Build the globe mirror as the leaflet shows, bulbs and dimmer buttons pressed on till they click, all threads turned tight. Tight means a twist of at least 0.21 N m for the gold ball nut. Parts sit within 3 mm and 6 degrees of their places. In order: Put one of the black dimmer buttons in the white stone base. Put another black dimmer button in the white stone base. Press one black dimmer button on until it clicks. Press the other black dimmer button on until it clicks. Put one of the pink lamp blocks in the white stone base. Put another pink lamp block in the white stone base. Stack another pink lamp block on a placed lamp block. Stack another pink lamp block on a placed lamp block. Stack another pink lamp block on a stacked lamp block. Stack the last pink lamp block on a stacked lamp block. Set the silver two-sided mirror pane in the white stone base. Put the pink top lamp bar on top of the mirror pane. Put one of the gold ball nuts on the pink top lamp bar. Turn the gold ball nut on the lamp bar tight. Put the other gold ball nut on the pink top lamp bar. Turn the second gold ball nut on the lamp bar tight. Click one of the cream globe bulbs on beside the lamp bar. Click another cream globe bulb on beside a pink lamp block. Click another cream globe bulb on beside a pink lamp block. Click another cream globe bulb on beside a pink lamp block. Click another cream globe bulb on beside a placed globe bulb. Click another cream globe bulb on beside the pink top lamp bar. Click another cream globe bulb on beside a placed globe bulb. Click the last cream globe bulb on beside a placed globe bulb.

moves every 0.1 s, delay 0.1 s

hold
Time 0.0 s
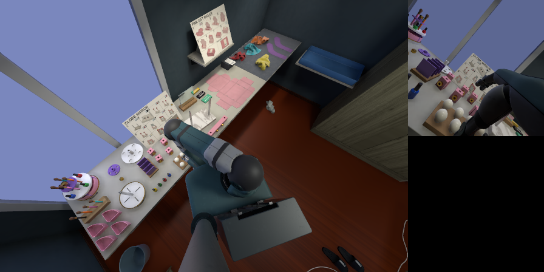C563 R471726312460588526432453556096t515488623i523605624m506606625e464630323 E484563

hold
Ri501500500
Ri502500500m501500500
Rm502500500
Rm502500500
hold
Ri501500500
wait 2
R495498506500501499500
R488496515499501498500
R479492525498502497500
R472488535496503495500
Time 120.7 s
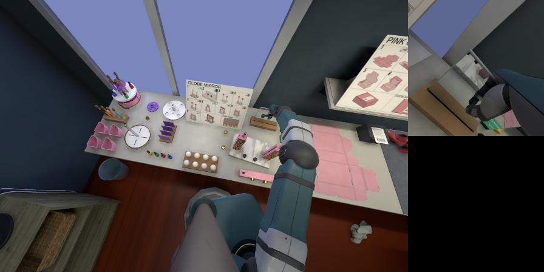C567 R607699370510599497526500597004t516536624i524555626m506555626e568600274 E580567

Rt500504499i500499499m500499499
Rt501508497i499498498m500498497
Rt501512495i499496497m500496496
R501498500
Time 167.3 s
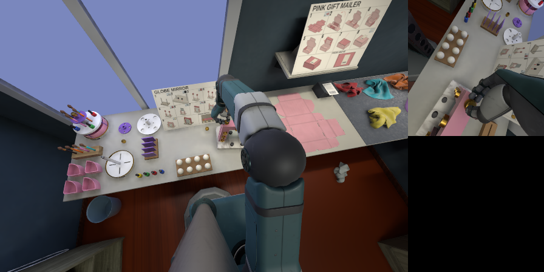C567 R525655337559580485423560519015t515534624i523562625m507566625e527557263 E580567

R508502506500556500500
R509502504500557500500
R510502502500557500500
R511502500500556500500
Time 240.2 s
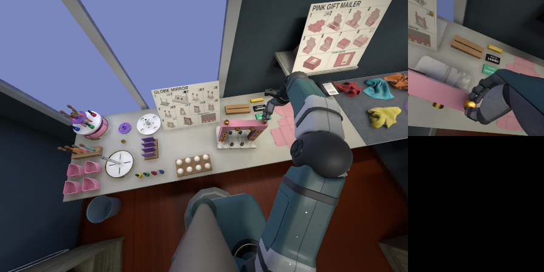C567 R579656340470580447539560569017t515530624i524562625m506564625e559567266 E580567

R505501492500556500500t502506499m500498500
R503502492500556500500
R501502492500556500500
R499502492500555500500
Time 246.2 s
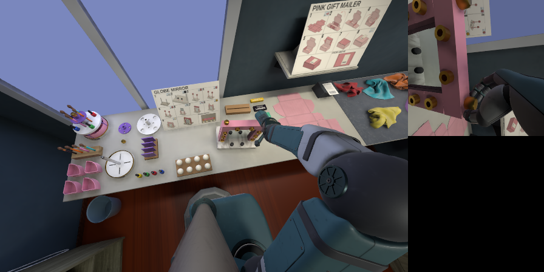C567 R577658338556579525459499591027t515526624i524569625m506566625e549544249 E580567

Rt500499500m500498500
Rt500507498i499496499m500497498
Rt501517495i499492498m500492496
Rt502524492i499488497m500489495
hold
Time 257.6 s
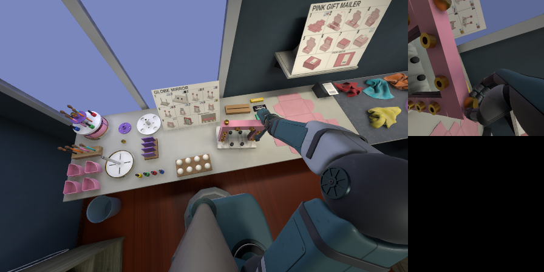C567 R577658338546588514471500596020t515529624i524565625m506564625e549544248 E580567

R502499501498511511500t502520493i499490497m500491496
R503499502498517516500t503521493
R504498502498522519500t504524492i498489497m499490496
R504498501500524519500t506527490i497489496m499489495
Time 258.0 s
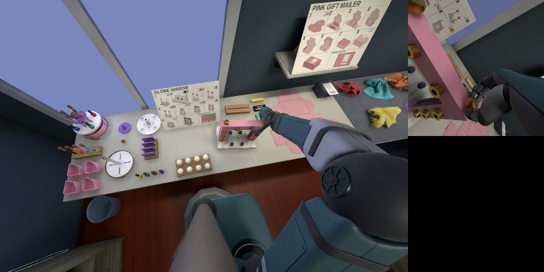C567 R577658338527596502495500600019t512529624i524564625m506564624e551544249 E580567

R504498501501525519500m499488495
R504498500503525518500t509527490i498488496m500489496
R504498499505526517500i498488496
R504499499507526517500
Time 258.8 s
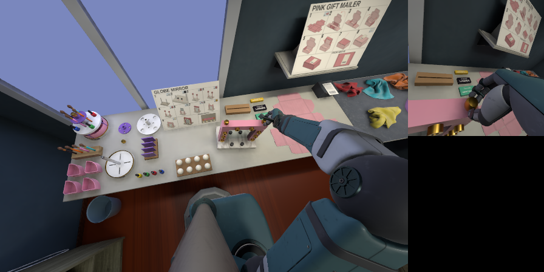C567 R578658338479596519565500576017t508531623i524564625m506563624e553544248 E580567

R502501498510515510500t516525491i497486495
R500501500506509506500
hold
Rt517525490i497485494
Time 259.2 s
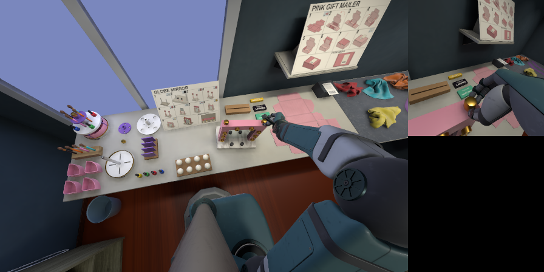C567 R578658338473591531575500566016t508532623i524564625m506562624e553544247 E580567

hold
Rt513519494i498488496m499492497
Rt505506499i500496499m500497499
Rt500499500i501501500m500501500
Rt500497500i500503500m500503500
R500500501t501495500i500505500m500506500
Rt505487501i500511500m500514501
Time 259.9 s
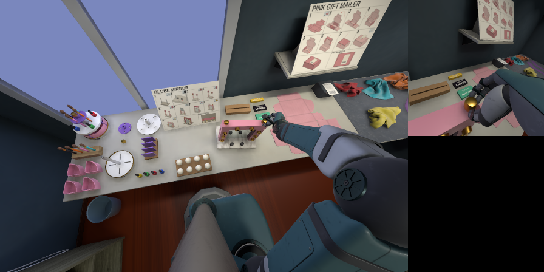C567 R578658338473591531575500566020t507530623i524566625m506563624e554544247 E580567

R500500500t508486501i500508500
Rt506491501m500507501
Rt503498500m500501500
Rt501501500
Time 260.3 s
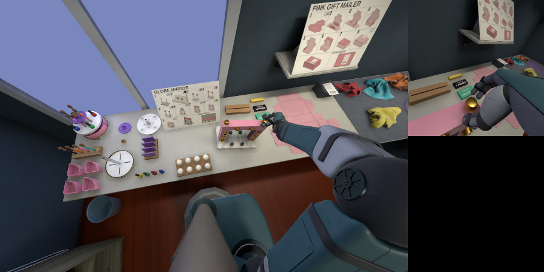C567 R578658338473591531575500566044t514517624i524576625m506576625e554544247 E580567

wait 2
R500498500
R500492500
R499486498500499499500
R493481488499495496500
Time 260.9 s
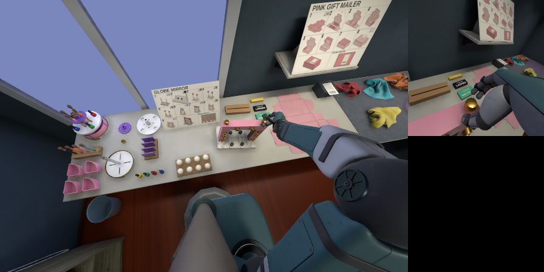C567 R578656338473591531575500566044t515517624i524576625m506576625e553542245 E580567

R486480476498491493500
R478488465497486489500
R473500459496481485500
R470516462495476482500
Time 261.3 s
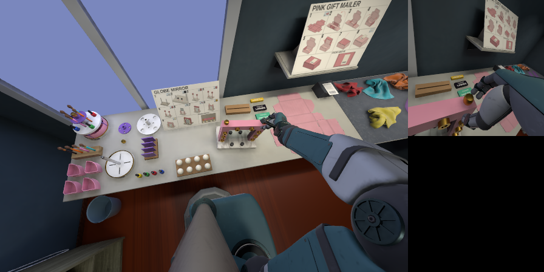C567 R573650328479594525565494575044t515517624i524576625m506576625e549536237 E580567

R469529468495473479500
R470539476495472478500
R471545482495471478500
R473548486496472478500
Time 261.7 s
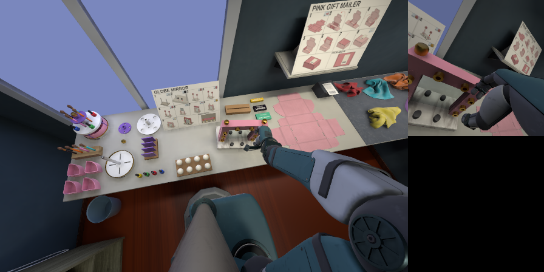C567 R562661313502599515528485595044t515517624i524576625m506576625e546535237 E580567

R474549488497472479500
R474550488497472478500
R475550489498472478500
R477547489499475480500
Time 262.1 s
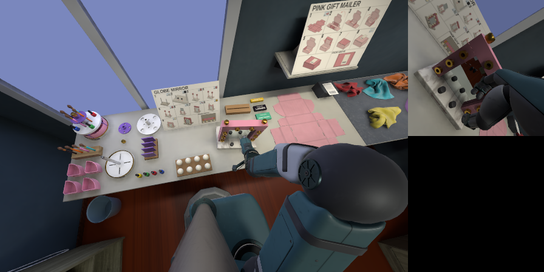C567 R552682307528594517481488597044t515517624i524576625m506576625e544548255 E580567

R480541490500478483500
R485530492500483487500
R490519495500489491500
R494509497500495496500
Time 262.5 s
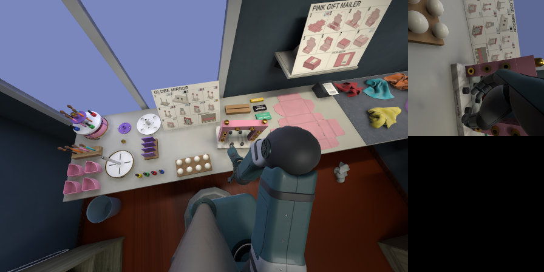C567 R544701303546584530446499584044t515517624i524576625m506576625e539567270 E580567

hold
hold
R500499500500500500500
B500500501
R500500500 B500500510
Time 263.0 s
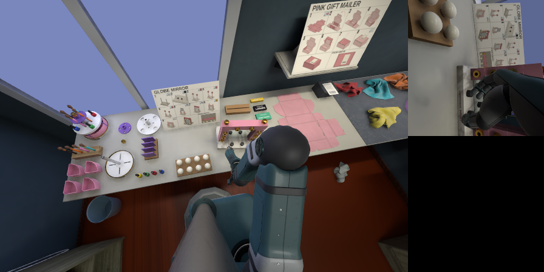C567 R543702303546583532444500583044t515517624i524576625m506576625e538568271 E580567

B500500525
R499500500 B500500542
B500500556
R499500500 B500500564
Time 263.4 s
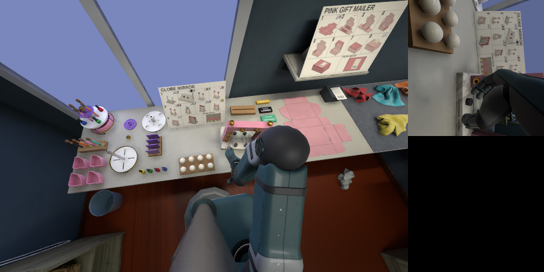C567 R543702303546583532444500583044t515517624i524576625m506576625e538568271 E580567

B500500565
B500500561
B500500553
B500500539
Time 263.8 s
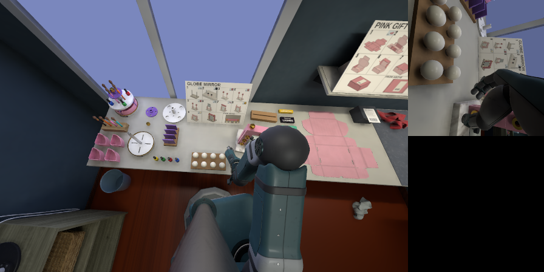C567 R543702303546583531444500583044t515517624i524576625m506576625e538568271 E580567

B500500522
B498500507
R501500499 B489500500
B475500498
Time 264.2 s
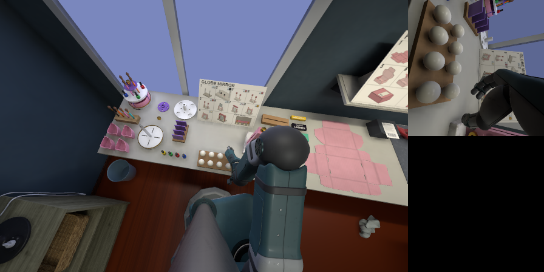C567 R543702303546583531444500583044t515517624i524576625m506576625e538568271 E580567

B461500498
B451500499
B444500499
B440500499
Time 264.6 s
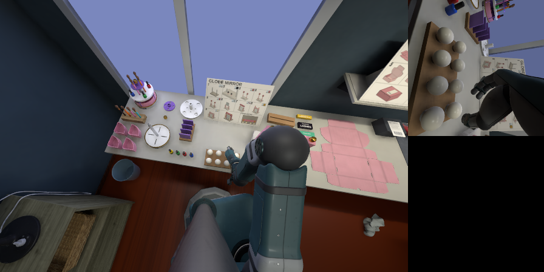C567 R543702303546583531444500583044t515517624i524576625m506576625e538568271 E580567

R500499500 B440500499
B442500500
B448500500
B458500500
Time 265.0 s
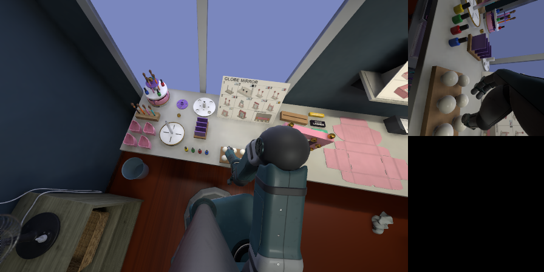C567 R544702303546583531444500583044t515517624i524576625m506576625e539568271 E580567

B470500500
B483500500
hold
hold
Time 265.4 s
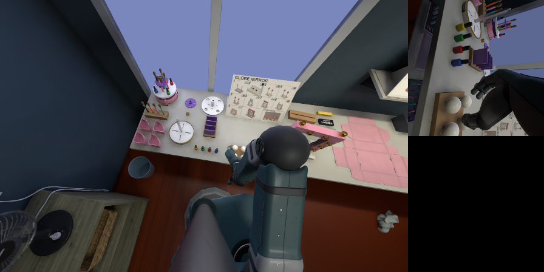C567 R544702303547583531444500583044t515517624i524576625m506576625e539568271 E580567

hold
hold
hold
hold
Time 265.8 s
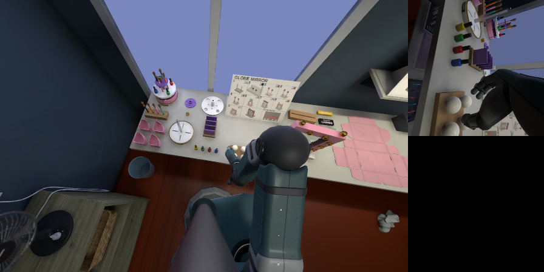C567 R543702303546583531444500583044t515517624i524576625m506576625e538568271 E580567

hold
R499507499
R499513499
R499510500
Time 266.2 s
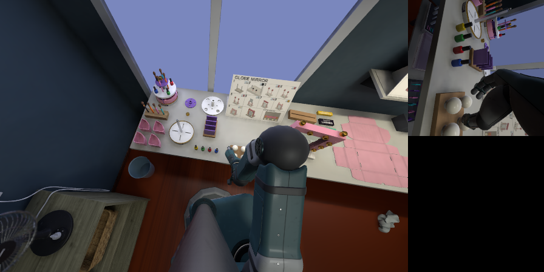C567 R543703303546583531444500583044t515517624i524576625m506576625e538569271 E580567

hold
hold
hold
R502507501
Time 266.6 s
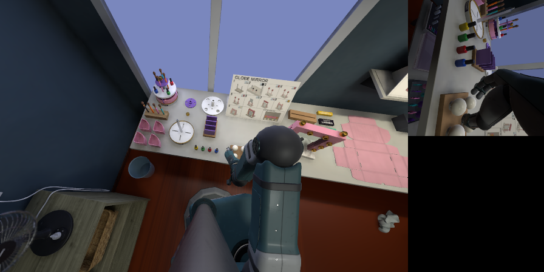C567 R543706303546583532444500583044t515517624i524576625m506576625e538572273 E580567

R504514502
R505516502500501500500
R506516503500502500500
R506514502
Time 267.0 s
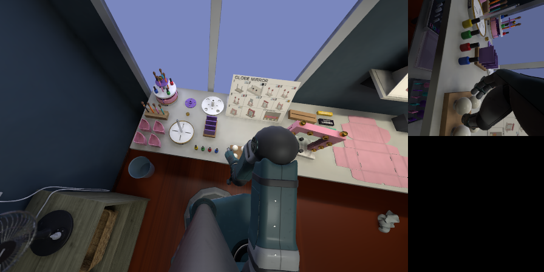C567 R545711303547583531445500583044t515517624i524576625m506576625e540579275 E580567

R504512502500501500500
R502507502
R501502500
hold
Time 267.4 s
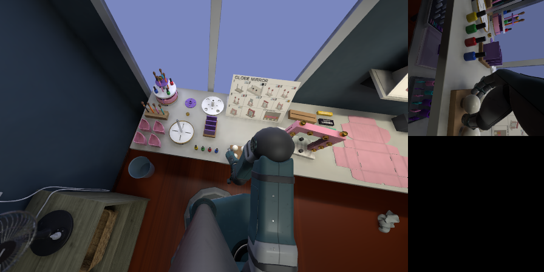C567 R546716304547583530446500584044t515517624i524576625m506576625e540582277 E580567

hold
Rt500505500i500495500m500495500
hold
Ri500495500m500495500
Rt500503500i500495500m500495500
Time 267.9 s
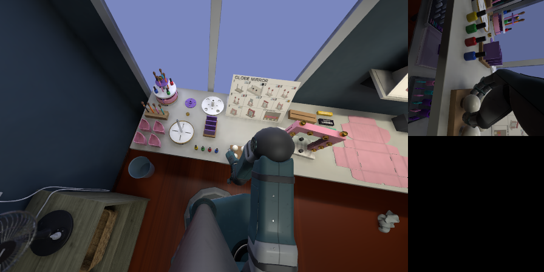C567 R546715304547583530446500584035t515521624i524572625m506572625e540582277 E580567

Rt500503500i500495500m500495500
Rt500499500i499500500m500495500
Rt501502500i500499500m500499500
Rt501508499i499496499m500498499
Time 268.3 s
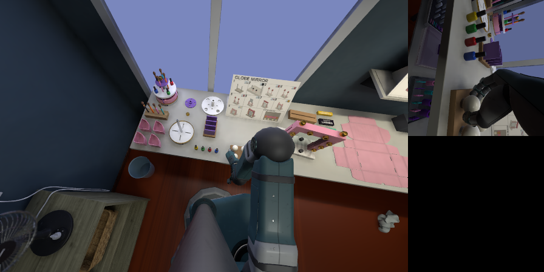C567 R546715304547583530446500584032t515521624i524569626m506567626e540582277 E580567

Rt501512498i499494499m500496498
hold
R500498500t501511498i500494499m500495499
R500490500
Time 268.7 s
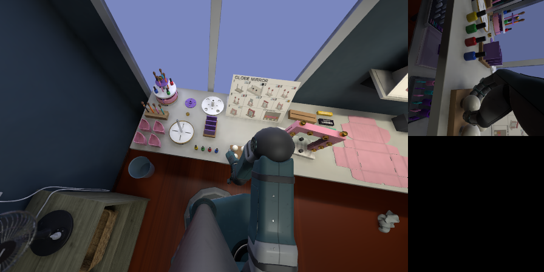C567 R546715304547583530446500584029t515523624i523568626m506567625e540582277 E580567

R500480500
R503470499500502502500m500495498
R509464499500507504500
R525467499502517511500
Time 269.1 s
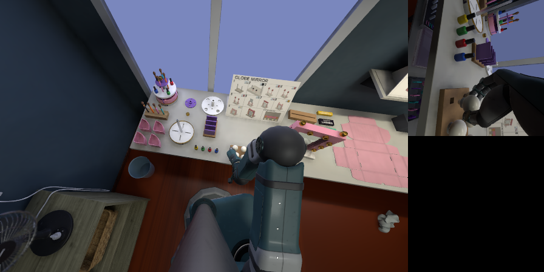C567 R548703304546584528450498587029t515523624i524568626m506567625e541569271 E580567

R542474499504528517500
R551480498506533520500
R554483497507535521500t500512497i499494498
R555483496508535521500t500514497i499493498m500494498
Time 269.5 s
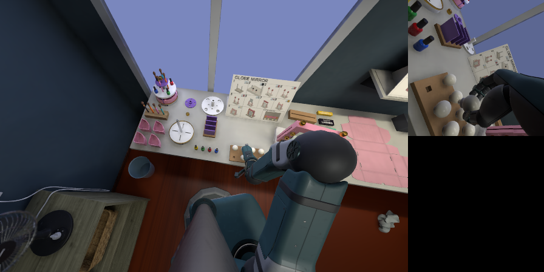C567 R567694303530594517497483599029t515523624i524567625m506567625e555560263 E580567

R555483495510535521500t501515497i499492498
R555484494512534520500t501516496m500493497
R556484494512533519500
R556484494513532519500m500493498
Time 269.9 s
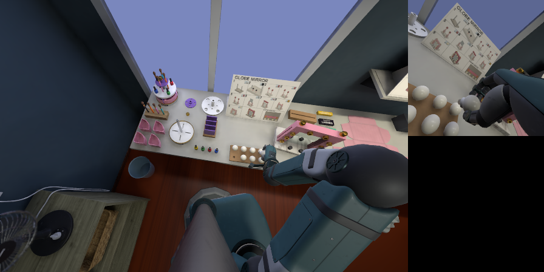C567 R589687302508597523552476582028t515524624i525567625m507567625e567555254 E580567

R555485493514532519500
R554486492515531518500
R554485492516530517500
R554485492517529517500
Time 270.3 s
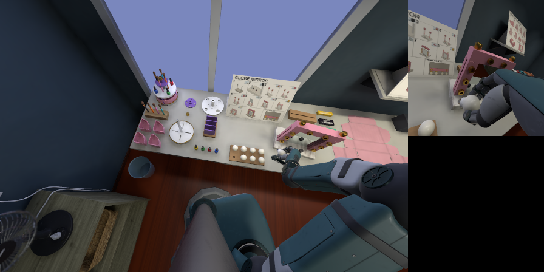C567 R611680300496590543589483543028t515524624i525567625m507567625e576553246 E580567

R553486492518529516500
R553486492518528515500
R552487492519527515500
R551487492519526515500
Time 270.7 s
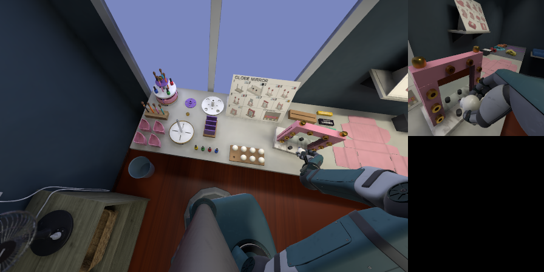C567 R631674299498576565600499505028t515524624i525567625m507567625e581554241 E580567

R550487494519524514500
R544489501516520512500
R536492508513515510500
R524495514508508507500
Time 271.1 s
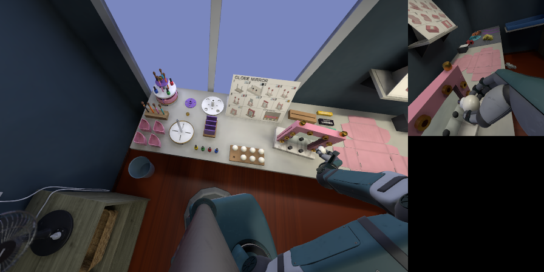C567 R651668300508557581594522475028t515524624i525567625m507567625e586556238 E580567

R513498516503503504500
R505500510501501502500
hold
hold
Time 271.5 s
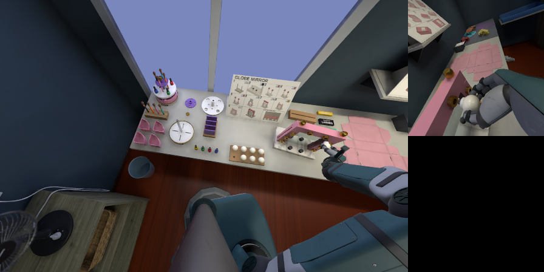C567 R656667306509554584591529472028t515524624i525567625m507567625e588558239 E580567

hold
R502500504497497497500
R504501508495494495500
R504501509496495496500
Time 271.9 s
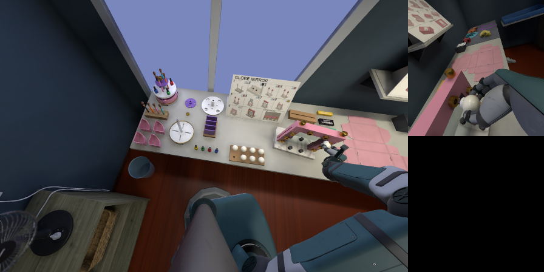C567 R657667307508556583593526474028t515524624i525567625m507567625e588559239 E580567

R503500508
R502499505
hold
R500500500t502515496i498492498
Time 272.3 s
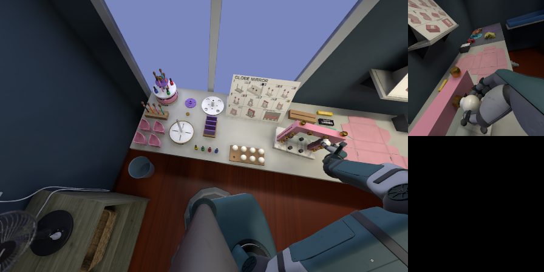C567 R658668310506557582594523477028t515524624i525567625m507567625e589560240 E580567

hold
hold
R501500502500500501500
R502500505
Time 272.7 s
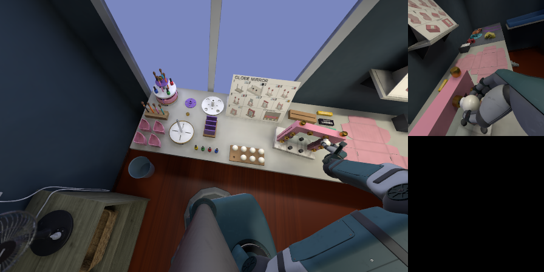C567 R658668310506557582594523476028t516524624i524567625m507567625e589560241 E580567

R502500506501500501500
R502500505
R501499503
hold
